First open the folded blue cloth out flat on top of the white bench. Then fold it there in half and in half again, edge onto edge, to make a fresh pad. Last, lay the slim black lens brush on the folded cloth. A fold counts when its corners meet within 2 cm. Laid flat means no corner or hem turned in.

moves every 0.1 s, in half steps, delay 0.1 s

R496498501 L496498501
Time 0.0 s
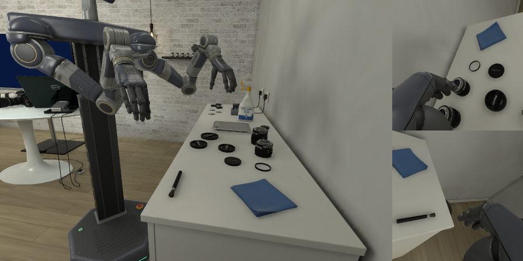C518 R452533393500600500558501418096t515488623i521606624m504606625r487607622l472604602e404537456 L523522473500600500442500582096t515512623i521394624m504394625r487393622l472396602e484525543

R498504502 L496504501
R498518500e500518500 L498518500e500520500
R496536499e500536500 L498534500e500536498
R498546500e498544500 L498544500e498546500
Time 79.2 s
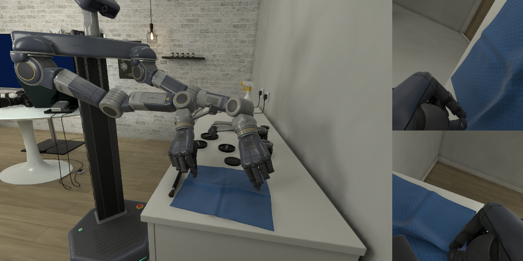C518 R496577380528596490470498405000t514538625i517550625m506544574r490540566l478539560e415536440 L541578367539591489522502597000t513460624i518448626m506456573r490459565l478461559e493532465

hold
Lm500500497r500500497l500499498
Lt502496498i501504498m500500498r500499498l500499499
Lm500500498
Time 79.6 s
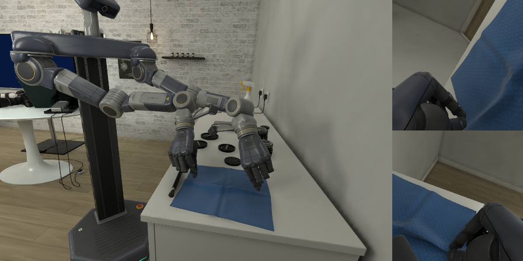C518 R496577380528596490470498405000t514538625i517550625m506544574r490540566l478539560e415536440 L541578367539591489522502597000t513458624i517448626m506456570r490460562l479461556e493532465

hold
Ri500502501
hold
Rt501506498i501499499r500500499
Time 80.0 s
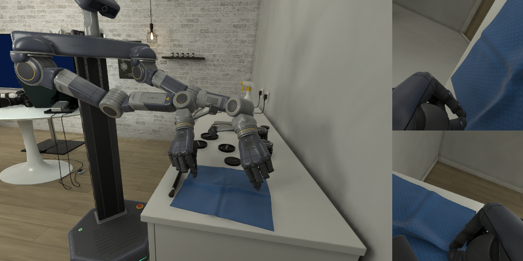C518 R496577380528596490470498405000t514539625i517551625m506544574r490540566l478539560e415536440 L541578367539591489522502597000t514458624i518448625m506456568r490459561l479460555e493532465

Rt501507498i501496498m500500498r500501498l501500498 Lt501497499
Rt500502499i500500499 L495498503500500502500t501502500i500499501m500500501r500500501
R496498501500498502500t500488501i498513502m500499500r499500500l500500499 L493496503501500504500t501516501i499485502m500500503r500500502l500500502
Rt500476501i498522501m500500502r500500501l500500501 L493496505501500504500t500527501i498477501m500500505r500502503
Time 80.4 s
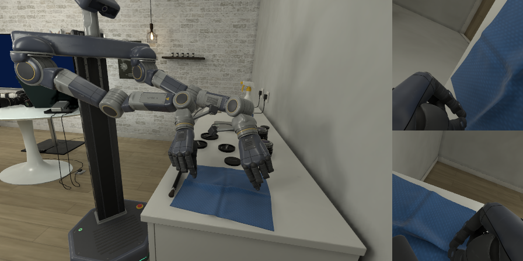C518 R495577380528596490470498405000t514541624i517553625m506544572r490541565l479540558e415536440 L541578367539592489522502597000t514459624i518447626m506456568r490459561l479460555e493532465

R494498499500498500500t500475500i498524500m500500502r500500502 L493496505501502504500t500527500i498474500m500500505r500502504
R494498499500498500500r500500501 L493500505501502504500i498479498r500501503l500500502
R494500501500498502500 L493500505501502504500t500507499i499490498
R494502499500498502500t501498500 L493502505501500504500t501502500i500498499
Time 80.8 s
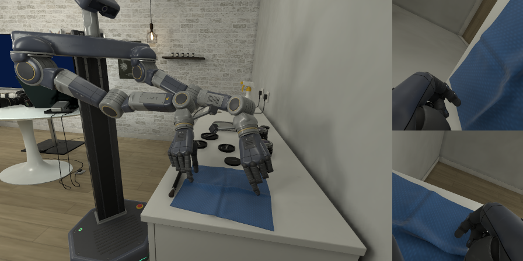C518 R495577380527596490472498404028t514517625i515577626m506544574r490540566l479540559e415537440 L540578368535593490523502597033t514486624i516420627m506456574r490461565l478460558e493531465

R496506499 L493504503t501500500i500502499l500501501
R496508501 L493506503500500502500l501501501
R496510501t500501500 L496508501t500499500
R496510501i500499500 L498510502
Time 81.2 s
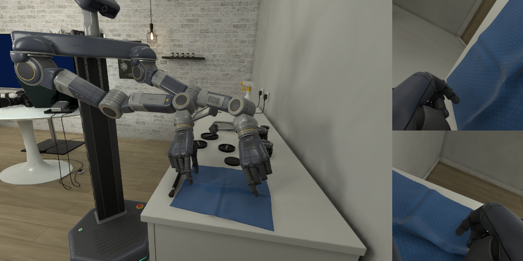C518 R495579380526596490473497404031t515515625i515579626m506544574r490540566l479540559e415537440 L539579368533594490523502597035t515488624i515419626m506456574r490460566l478461559e492532465

R496510499 L496510501
R496510499 L496508501t500499500
R496508501 L496508501
R498506502 L496506501
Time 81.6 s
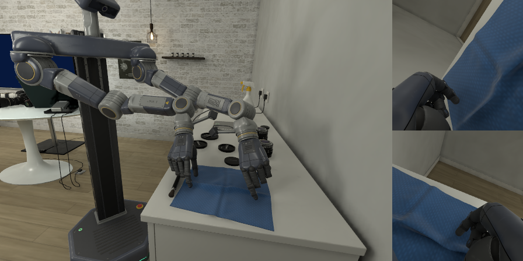C518 R495582380526596490473497404030t515516624i515578626m506544574r490540566l479540559e414538440 L539582368533594490523502597035t515487624i515419626m506456574r490460566l479461560e492532464

R498504502 L498504502
L497502504
hold
hold
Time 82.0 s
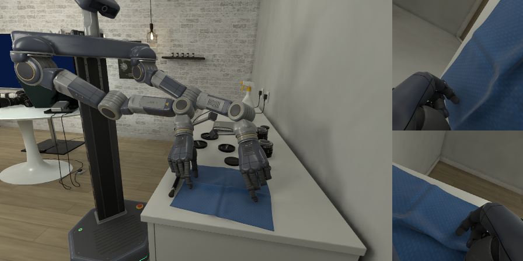C518 R495583380526596490473497404030t515516624i515578626m506544574r490540566l479540559e414538440 L539583368533594490523502597034t515487624i515419626m506456574r490460566l479461560e491533464

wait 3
L498500502t501501501
hold
R496502499
hold
hold
R496504501 L498504502
R496508501 L498506502
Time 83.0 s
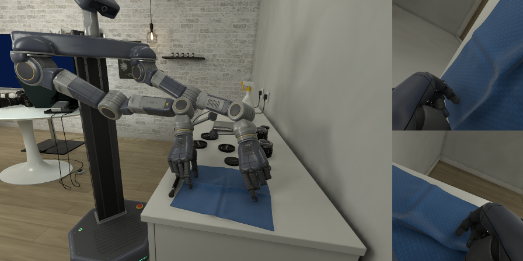C518 R495583380526596490473498404030t515515624i515578626m506544574r490540566l479540559e414538439 L539583368533594490523502597033t515486625i515419626m506456574r490460566l479461560e491533464

Rt500501500
L498506502
hold
Rt499500500 Lt502501500
R498508500500500500500
R496506499504500499500 L498504502504500499500
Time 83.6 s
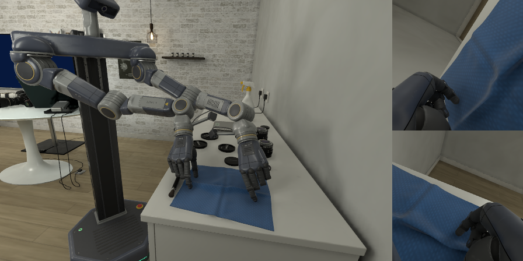C518 R495583380527596490473498404030t515516624i515578626m506544574r490540566l479540559e414538439 L539583368533594491523502597034t514487625i515419626m506456574r490460566l479461560e491533463

R496504497506500499500 L498504502506500499500t503501500
R496502499504500501500e504492501 L498502502504500499500
hold
Lt500500499i500501500
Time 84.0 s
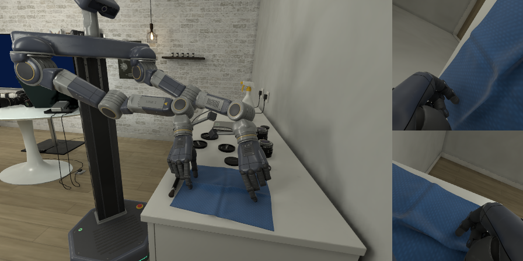C518 R495583380527596494473501404030t515516624i515578626m506544574r490540566l479540559e415537440 L539583368534594493523498597035t517487625i515419625m506456574r490460566l479461560e491532462

Lt498500500
Rt500504500i500495500 Lt498496500i500504500
Rt500505500 Lt499495500i500505500
Ri500494500
Rt500504500i500494500 Lt500496500i501505500
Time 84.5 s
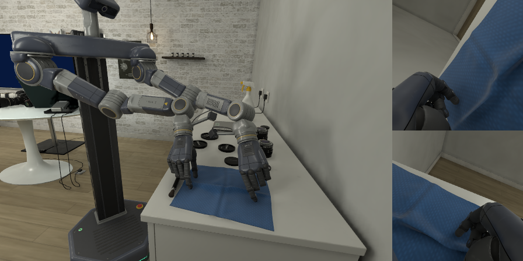C518 R495583380527596493473501404026t515519624i515576626m506544574r490540566l479540559e415537440 L539583368534594493523499597031t515485624i514420625m506456574r490460566l479461560e491532462

R498502502t500504500i500494500 L497502504502500500500t500496500i501505500
Rt500504500i500494500 Li501505500
Rt500504500i500493500 L498502502t500496500i501505500
Rt500504500i500493500 Lt500496500i501505500
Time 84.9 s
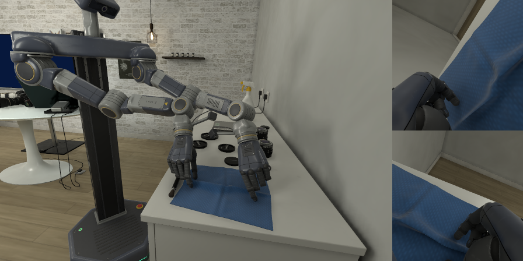C518 R495583380527596493473501404019t515523624i515570626m506544574r490540566l479540559e415537440 L539583368534594493523499597026t515480624i514423625m506456574r490460566l479461560e491532462

Rt500504500i500493499 Li501505500
Rt500504500i500493499 Lt499496500i500505500
Rt500504500i500494500 Li500506500
Rt500505500 Lt500496500
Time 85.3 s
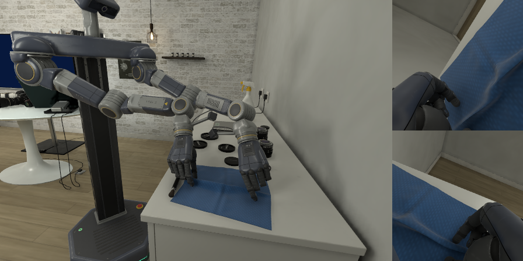C518 R495583380527596494473501404010t515527624i516562625m506544574r490540566l479540559e415537440 L539583368533594493523499597021t515476624i515425626m506456574r490460566l479461560e491531462

Rt500505500i501495500 Lt500496500i500506500
Rt500505500i501494500 L497502504t500496500i501507500
Rt500505500i501494500 Lt500496500i501507500
Rt500506500i501494500 Lt500496500i501508499
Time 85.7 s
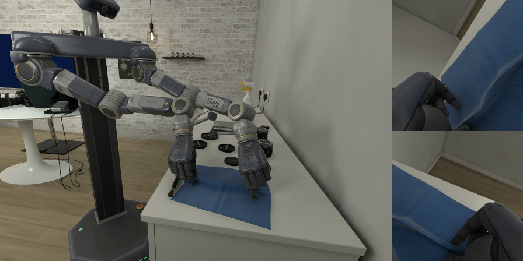C518 R495583380527596494473501404003t515532625i516556626m506544574r490540566l479540559e415537440 L539583368534594493523498597014t515471624i514429626m506456574r490460566l479461560e491531462

Rt500506500i501494499 Li501508499
Rt500506499i501494498 Lt500496500i501508499
Rt499508499 Lt500496500
Lt500496500i501505500
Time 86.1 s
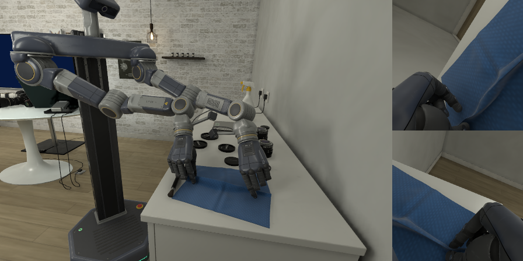C518 R495583380527596494473501404000t516536625i517551626m506544574r490540566l479540559e415537440 L539583368534594493523498597007t515467624i515435625m506456574r490460566l479461560e491531462

Rt500505499i500499500 Lt500496500i501505500
Rt500512496i501490497m500500499r500500499l500500499 Lt500496500i501506500
Rt502520492i503482492m500500497r500500497l500500497 Lt500496500i501507500
Rt502525489i504476489 Lt500496500i501507500
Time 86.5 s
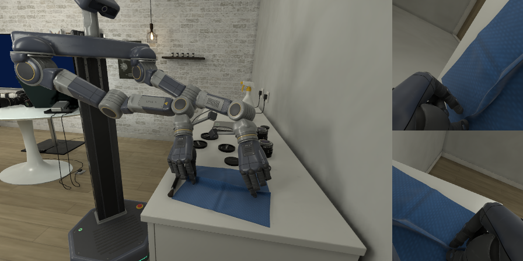C518 R495583380527596494473502404000t515537625i517552626m506544574r490540566l479540559e415537440 L539583368534594493523498597000t515463624i515439626m506456574r490460566l479461560e491531462

Rm500500497r500500497 Lt500495500i501508499
Rt502525490m500500497r500500497l501501498 Lt499495500i501509498
Rm500500497l501501498 Lt500495500i501508498
Rm500500497r500500497l501501498 Lt500495500
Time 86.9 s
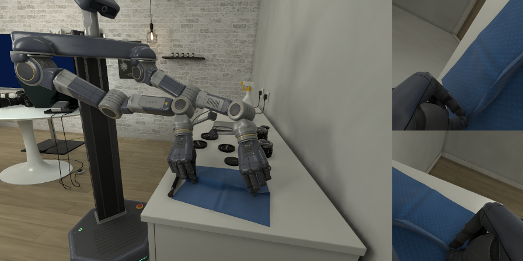C518 R495583380527596494473502404000t516537625i517551625m506544570r490540562l479540556e415537440 L539583368534594493523498597000t515458625i516445626m506456574r490460566l479461560e491531462

Rm500500497r500501497l500500498 Li501506498
Rm500500497l500500498 Li501507498
Rm500500497r500501497l500500498
Rm500500497l500501498
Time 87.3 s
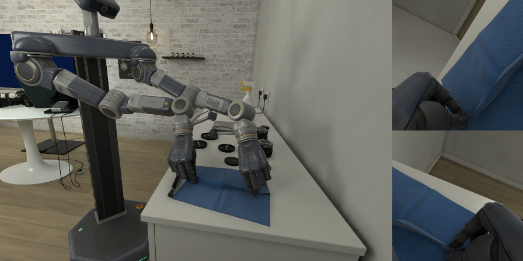C518 R495583380527596494473502404000t516537625i517551625m506544566r490541559l479541553e415537440 L539583368534594494523498597000t515457626i516446626m506456574r490460566l479461560e491531462

Rm500501498r500501498 Lt501491497
Rm500501498l500501499 Lt502482494i503515495m500500498r500499498l500500498
Rr499501499 Lt502475490i504522490m500500497r500500497
Rr499501499 Lt503475489i505524489l501500497
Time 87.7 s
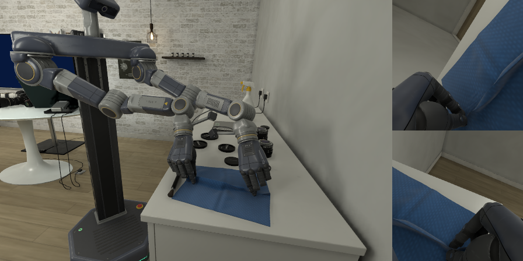C518 R495583380527596494473501404000t516537625i517551625m506545563r490542556l478542551e415537440 L539583368534594494523498597000t515456625i516446626m506456574r490460565l479461559e491531462

Li504525489m500500497r500500497
Rr500501500 Lt504476490m500500497r500500497l501500498
Lm500500497l500500498
Lm500500497r500500497l500500498
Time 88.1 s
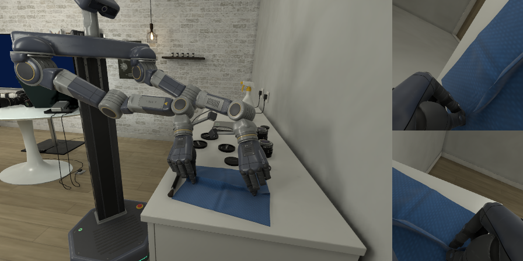C518 R495583380527596494473501404000t516537625i517551625m506545562r490543556l478542551e415537440 L539583368534594494523498597000t513454625i516446626m506456570r491460562l480461556e491531462

Lm500500497l500500498
Lm500500497r500499497l500499498
Lm500500497l500499498
Lm500500497r499499498l500499498
Lm500500497r499499499
Lr499499499l500499499
Lm500500498r500498499
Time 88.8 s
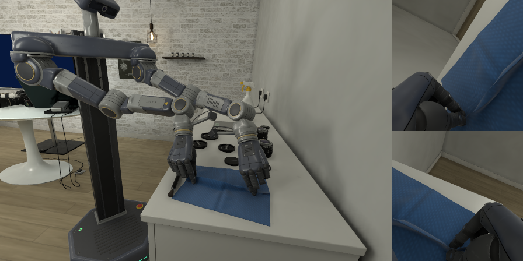C518 R495583380527596494473501404000t516537625i517551625m506545562r490543556l478542551e415537440 L539583368534594494523498597000t513455625i516446626m506455564r490459557l478459551e491531462

Ll500499499
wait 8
R496500499 L498492502t504480492i504520491m500501500l500500501
R496498499 L497484504t503499498i501501499m500502503r500501502l500500503
R496496501 L497480504t502521501i499484500m500503506r500502507l501502506
R496494501 L497486506t502527500i499477500m500501506r500502509l501502507
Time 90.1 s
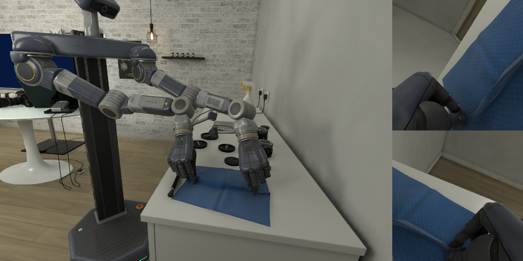C518 R495583380527596494473502404000t516537625i517551625m506545562r490543556l478542551e415537440 L539582368533594494523498597000t514455625i516446626m506456564r490458557l478458552e491531462

Rt501522491i503481491 L497490506498500502500i499480500m500500504
Rt501516495i502487495 L497496507t500514499i499489499m500500502r500500504l500501503
Rt500514496i501489496 L499498508500500502500m500499505
L499498506
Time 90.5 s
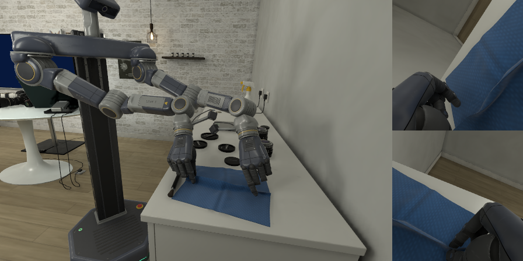C518 R495582380527596494473501404000t516537625i517551626m506545562r490543556l478542551e415537440 L539580369533594493523499597025t515481625i515425626m506457570r490460565l479460559e492531464

L495500503
L495504503
L495506503
L496508501
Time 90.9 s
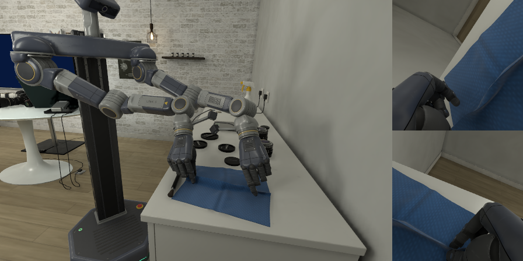C518 R495582380527596494473501404000t515537625i517551626m506545562r490543556l478542551e415537440 L540581370532595493523499597028t515483625i515423625m506456574r490460566l479461559e492532464

L496508501
L496504501
L498502502
L498502502
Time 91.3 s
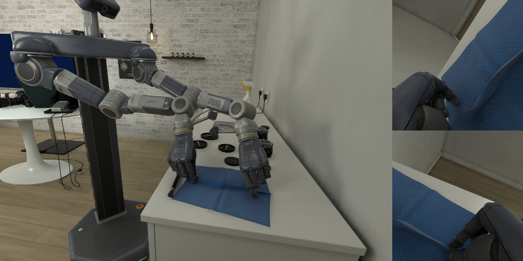C518 R495582380527596494473501404000t515537625i517551626m506545562r490543556l478542551e415537440 L540583370532595493524499597029t515483625i515423625m506456574r490460566l479461559e492532464

hold
hold
Lt500494500i500504500
L496500501t500493500i500505500
hold
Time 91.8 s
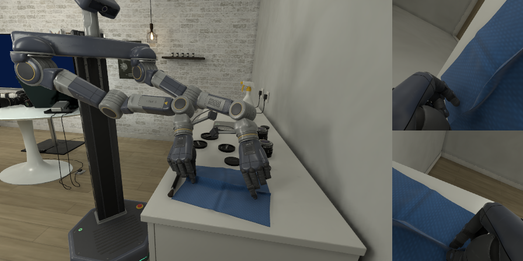C518 R495582380527596494473501404000t515537625i517551626m506545562r490543556l478542551e415537440 L540583370532595493523499597028t515483625i515424625m506456574r490460566l479461559e492532464

Lt500495500i500505500
Lt500495500i500505500
Lt500495500i500505500
Lt500495500i500506500
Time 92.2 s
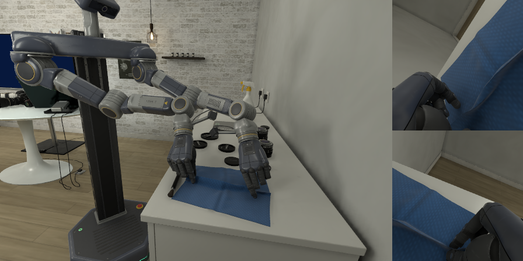C518 R495582380527596494473501404000t515537625i517551626m506545562r490543556l478542551e415537440 L540583370532594493523499597019t515476625i515428625m506456574r490460566l479461559e492532464

Lt500495500i500506500
Lt501495500i501506500
Lt501495500i501507500
Lt500495500i501507500
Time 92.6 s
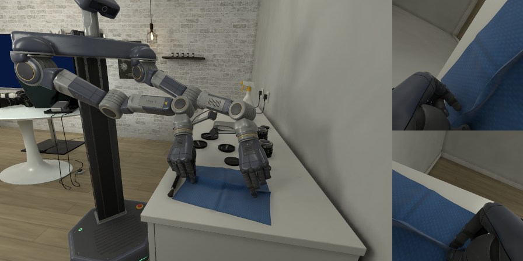C518 R495582380527596494473501404000t515537625i517551626m506545562r490543556l478542551e415537440 L539583370532594493524499597010t515470625i515433626m506456574r490460566l479461559e492532464

Lt500495500i501508500
Lt500495499i501508499
Lt500495500i501509499
Lt500495500i501508499
